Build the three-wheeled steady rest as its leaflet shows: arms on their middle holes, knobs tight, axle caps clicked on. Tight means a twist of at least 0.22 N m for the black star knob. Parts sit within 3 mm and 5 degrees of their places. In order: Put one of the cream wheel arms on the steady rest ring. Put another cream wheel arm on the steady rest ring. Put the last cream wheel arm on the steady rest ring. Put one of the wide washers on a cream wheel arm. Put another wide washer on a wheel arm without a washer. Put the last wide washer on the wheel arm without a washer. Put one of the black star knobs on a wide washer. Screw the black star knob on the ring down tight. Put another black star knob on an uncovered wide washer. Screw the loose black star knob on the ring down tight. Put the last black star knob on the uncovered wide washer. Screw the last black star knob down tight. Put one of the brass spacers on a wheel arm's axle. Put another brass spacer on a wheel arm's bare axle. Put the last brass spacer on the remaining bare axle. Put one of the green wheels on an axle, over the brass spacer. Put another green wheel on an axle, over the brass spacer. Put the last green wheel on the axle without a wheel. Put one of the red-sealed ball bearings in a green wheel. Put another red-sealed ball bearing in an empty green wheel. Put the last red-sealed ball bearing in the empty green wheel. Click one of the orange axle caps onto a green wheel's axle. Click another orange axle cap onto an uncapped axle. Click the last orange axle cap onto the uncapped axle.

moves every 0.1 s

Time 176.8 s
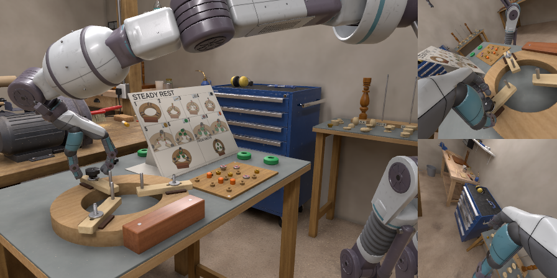C514 R632452628500600500496500600119t521486652i530630654m506630655e736448606 L418575460500600499417499445050t521478654i534407655m509407654e494481431

L502500499501447500500
L501499498501447500500e538500447
L500499499501447501500
L501499500502447501500e543491450
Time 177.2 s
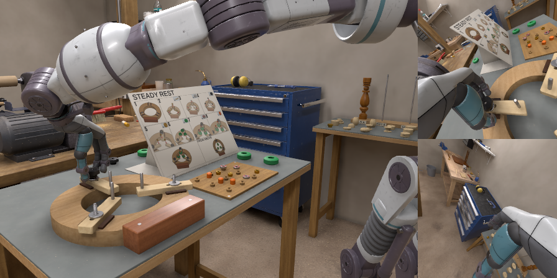C514 R633452628500600500496500600119t521486652i530630654m506630655e736448606 L419575460501600498489498401050t521478654i534407655m509407654e508481410

L501498501502447502500
L501498500501452502500e531472467
L501498500501460502500
L500499501501465502500
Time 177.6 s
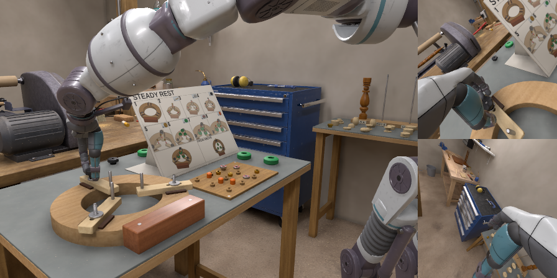C514 R633452628500600500496500600119t521486652i530630654m506630655e736448606 L419575460501600499552498414050t521478654i534407655m509407654e519469397

L500500501501470502500e497453502
L500500501501476501500e493458508
L500500500500481501500
L500499500500484501500
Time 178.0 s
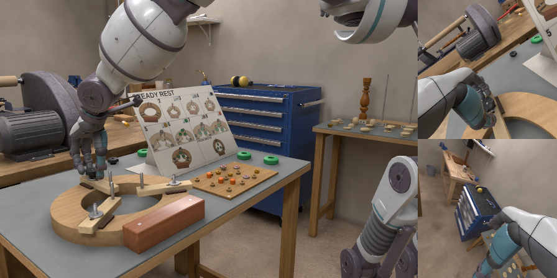C514 R633452628500600500496500600119t521486652i530630654m506630655e736448606 L419575461501600500577499437050t521478654i534407655m509407654e515450401

L500500501500484501500
L500500501500484501500
L500500501500484501500
L500501500500482500500e474463551
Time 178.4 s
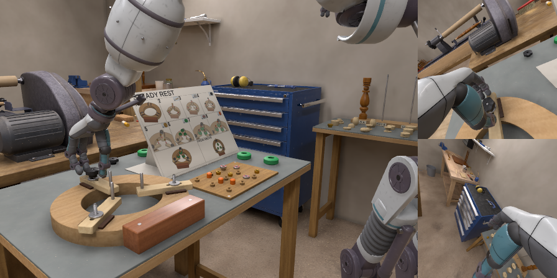C514 R633452628500600500496500600119t521486652i530630654m506630655e736448606 L419574461500600501590500457050t521478654i534407655m509407654e506432417

L500501501499481500500e475470552
L500501500499481500500
L500501500499481500500
L500501500499481500500e485486541
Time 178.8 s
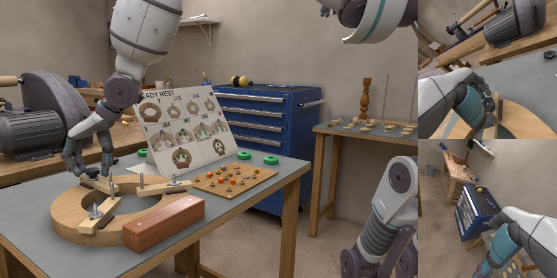C514 R633452628500600500496500600119t521486652i530630654m506630655e736448606 L419575460500600500598500481050t521478654i534407655m509407654e498422437

L500500501500478500500e487489540
L499499501500474500500e487490541
L500500501500471500500e488493541
L500501502499470500500e490496535
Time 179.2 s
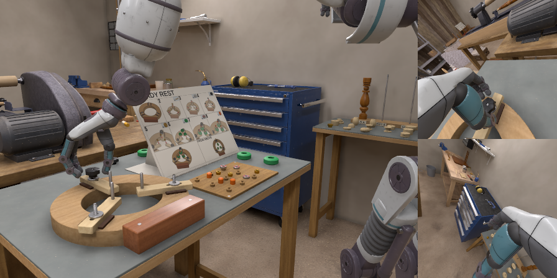C514 R633452628500600501496499600119t521486652i530630654m506630655e736448606 L419574460499600501597500524050t521478654i534407655m509407654e493418452

L500501501499470499500
L500500502500470499500e491499537
L499500501500470500500
L499500502499469500500e493505522
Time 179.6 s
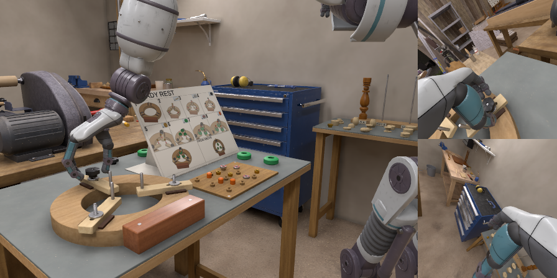C514 R633452628500600500496500600119t521486652i530630654m506630655e736448606 L419575459499600501577500564050t521478654i534407655m509407654e489418466

L499499502499467499500
L500500502500466499500t500499500e495511503
L499500501500467499500t500495500i500504500m500504500
L498500502500468499500t500494500i500505500m500505500
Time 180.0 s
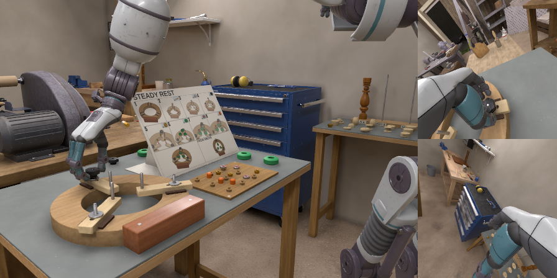C514 R633452628500600500496500600119t521486652i530630654m506630655e736448606 L419575459500600500543500590048t521476654i534408655m509408654e487421469

L498500502500478499500t500494500m500505500
L498500502500491500500t500500499i500505500m500505500
L498499501500498500500i500505500m500505500
L499499500t501501500i500505500m500505500
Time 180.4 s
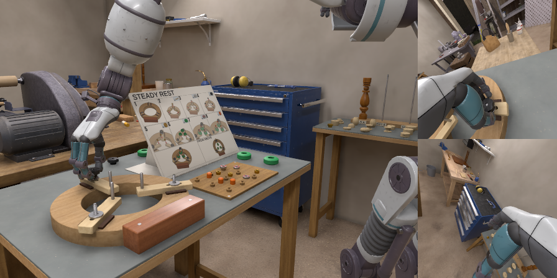C514 R633452628500600500496500600119t521486652i530630654m506630655e736448606 L419575459500600500523500597038t521474653i534415655m509415654e486424469

Li500505500m500505500
Li500505500m500505500
Li500505500m500505500
L500500501500501500500i500505500m500501500
L500500501500510500500t501491499i499502499m500502499
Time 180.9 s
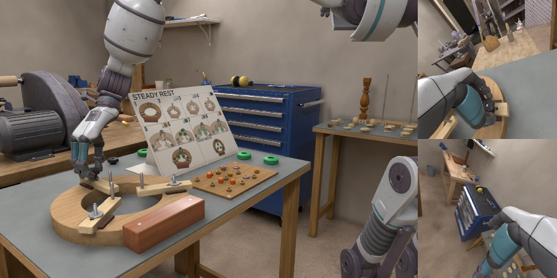C514 R632452628500600500496500600119t521486652i530630654m506630655e736448606 L419575459500600500524500597034t521475654i534420655m509420655e486424469

L500500502500522500500t501482496i499506498m500506497
L500500501500530501500t502474494i498510497m499510496
L500500501500534501500i498511497m499511496e505487499
L500499501500535501500t501476494i498512496m499512495
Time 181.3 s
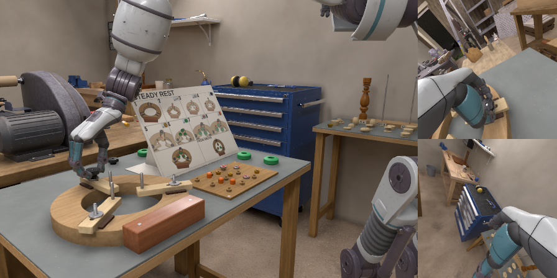C514 R633452628500600500496500600119t521486652i530630654m506630655e736448606 L419575459500600499560501580030t522470653i534420655m509420654e488420470

L500499501500535500500i498513496
L500500500501534500500
L500499500501533500500
L501499500501531500500
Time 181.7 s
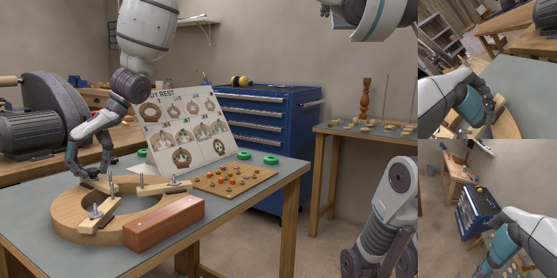C514 R632452628500600500496500600119t521486652i530630654m506630655e736448606 L419575460501600499591500542030t522470653i534420655m508420654e490417462

L501499499501529501500
L501499499501528501500
L501499500501528500500e516510449
L501499499501528500500
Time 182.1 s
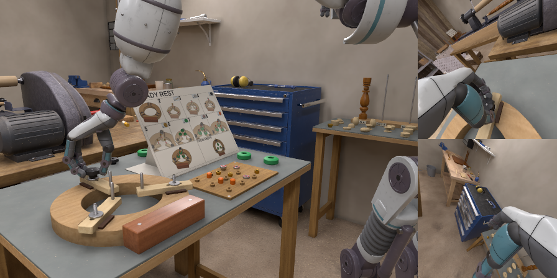C514 R632452628500600500496500600119t521486652i530630654m506630655e736448606 L419575460500600499600500506029t522470653i534420655m508420654e495420443

L501499499501528500500
L501499499501527500500
L502499499501528500500
L502499499501528500500t500478494m500512496
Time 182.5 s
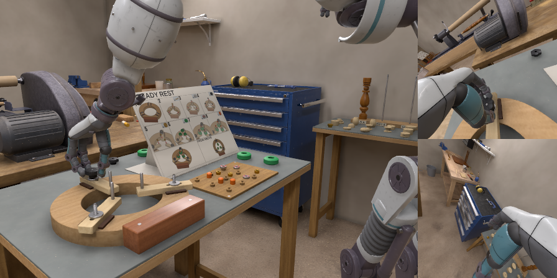C514 R632452628500600500496500600119t521486652i530630654m506630655e736448606 L419575461500600499592499460029t522470653i534420655m508420654e504429421

L502499498501529500500
L502499498501529500500e520539465
L501499498501532500500
L501499499501539500500
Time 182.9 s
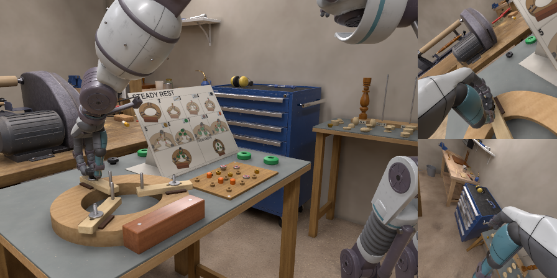C514 R632452628500600500496500600119t521486652i530630654m506630655e736448606 L419575461500600499571500429029t521469653i534419655m508419655e512446406

L501499498500545500500
L500500497500550500500
L500500497500552499500t500479495m500514495
L500500497500553499500
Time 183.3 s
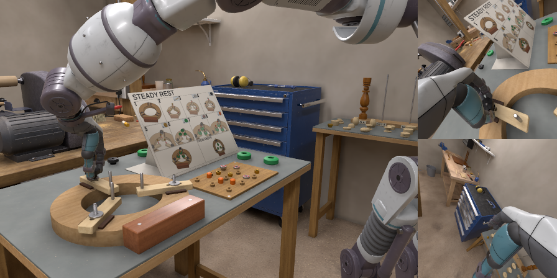C514 R633452628500600500496500600119t521486652i530630654m506630655e736448606 L419575461499600500501500400030t521469653i534419655m509419655e508464408

L499500497499553499500
L499500497499553499500e464518552
L499500498499553499500
L498500498498553500500
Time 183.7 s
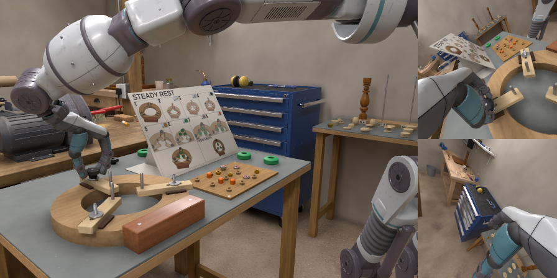C514 R632452628500600500496500600119t521486652i530630654m506630655e736448606 L419575460499600502431501428030t519470653i534420655m509419655e495472428

L498500498498553500500t503478494m499515494
L498499498498553500500e481496540
L497499499498553500500
L497500499498553501500
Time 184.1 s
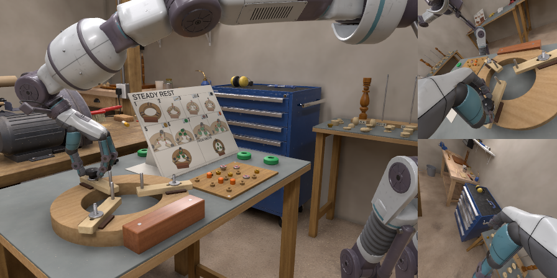C514 R632452628500600500496500600119t521486652i530630654m506630655e736448606 L419575460500600501400500497029t519469653i534420655m508419655e487470444

L498500499499553501500e495479509
L498500499499553501500
L498500500499553501500e504478490
L498500500499553501500t504478494
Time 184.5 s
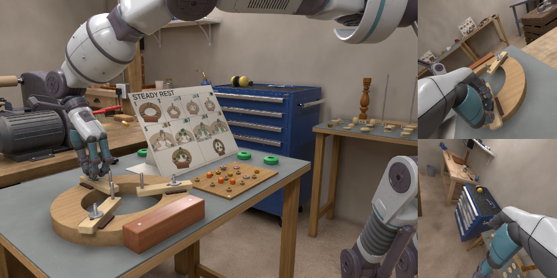C514 R633452628500600500496500600119t521486652i530630654m506630655e736448606 L418575460500600501421500561030t519470653i534421654m508419655e486461444

L498500501500553501500e509478480
L499500500500552501500
L499500501500550501500t502484497i499508498m500509497e513477477
L499500501500543501500t500495499i500502499m500502499
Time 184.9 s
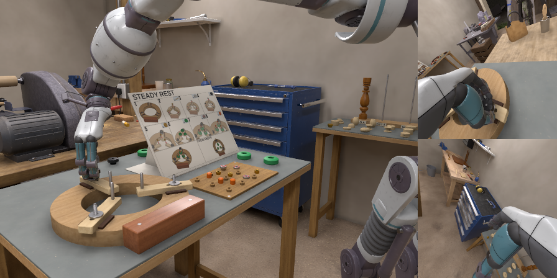C514 R633452628500600500496500600119t521486652i530630654m506630655e736448606 L418575460501600500486500599030t521471653i533421654m508421654e491451436

L500499501500533501500t499500500i500499500m500499500e511485482
L500500501501518501500t499500500m500499500
Lt499500500i500499500m500499500
L500500500t499501500m500499500
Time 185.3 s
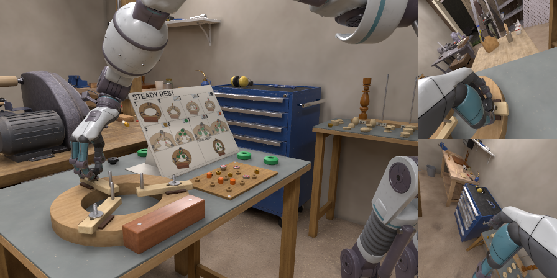C514 R633452628500600500496500600119t521486652i530630654m506630655e736448606 L418575460500600500526500597033t520473653i534419655m508418655e493447431

Lt499503500i500497500m500496500
Lt500507500i499490500m500490500
Lt501507500i499487500m501487499
Lt501504500i500491500m501492500
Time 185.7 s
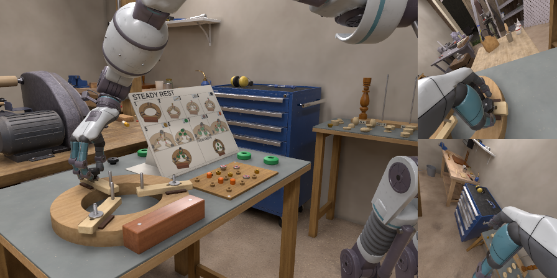C514 R633452628500600500496500600119t521486652i530630654m506630655e736448606 L418575461500600500526500597048t520478653i533410655m508409655e494447431

Lt501500500
L500500500500498500500t501498500m500501500
L500500500500488500500m500501500
L500501500500476500500e492512512
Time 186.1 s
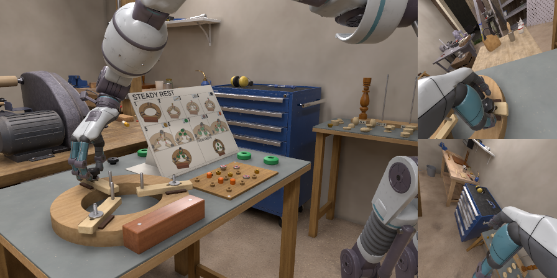C514 R633452628500600500496500600119t521486652i530630654m506630655e736448606 L418575461500600501523500597051t521478653i534406655m509406655e493448432

L499501499500462500500
L499501499500452499500e487525522
L499500500500447499500
L500500501500446499500e488525524
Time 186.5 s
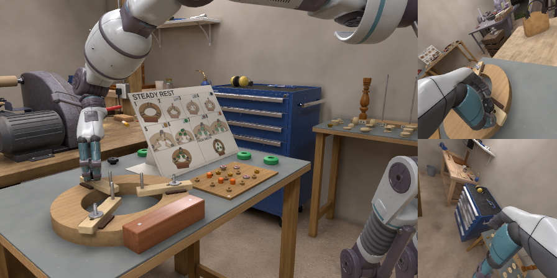C514 R632452628500600500496500600119t521486652i530630654m506630655e736448606 L418575460499600501456499590050t521477653i534406655m509407655e488457440

L500499500500447499500
L500499499500447499500e494523515
L500499499500446499500
L501500500501446499500e500522500
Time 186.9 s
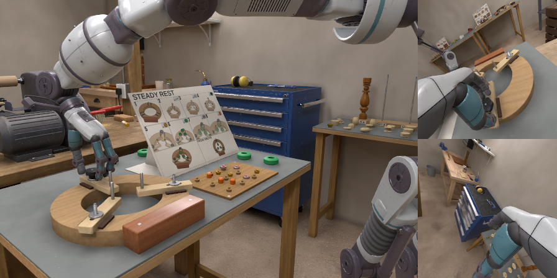C514 R633452628500600501496500600119t521486652i530630654m506630655e736448606 L418575460499600500405499533050t521477653i534406655m509407655e486466446

L501500499501447499500
L501500498501447499500e510518478
L501500498501446499500
L502500499501446500500
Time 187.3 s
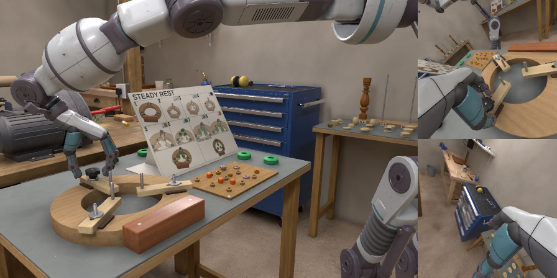C514 R632452628500600500496500600119t521486652i530630654m506630655e736448606 L418575460500600499410499457050t521477653i534406655m509407655e489472438

L502500499501446500500
L501499499502446500500e533494445
L501499499502446501500
L501498499502446501500
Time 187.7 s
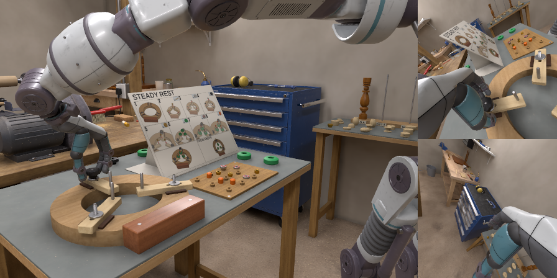C514 R632452628500600500496500600119t521486652i530630654m506630655e736448606 L419576460501600498466499406050t521477653i534406655m509407655e501469418

L501498500502446501500
L500498501501447501500e530469466
L500498501501448501500
L500498501501450502500
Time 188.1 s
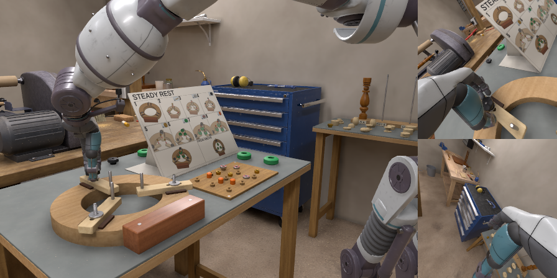C514 R633451628500600500496500600119t521486652i530630654m506630655e736448606 L419575461502600499542498409050t521477653i534406655m509407655e511454405

L500500500501456502500
L500500501501462502500
L499500501500465501500
L499500501500465501500
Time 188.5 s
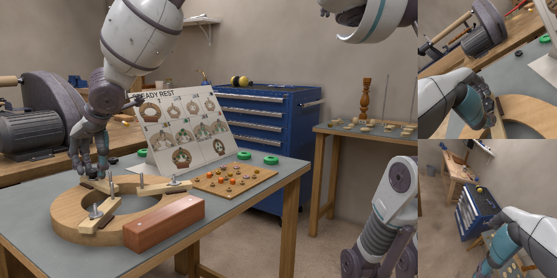C514 R633452628500600500496500600119t521486652i530630654m506630655e736448606 L419575461501600500585499447050t521477653i534406655m509407655e507435414

L500500500500465501500e480468543
L500501499500465501500e481475543
L500501499499463500500e479478548
L500500500499461500500
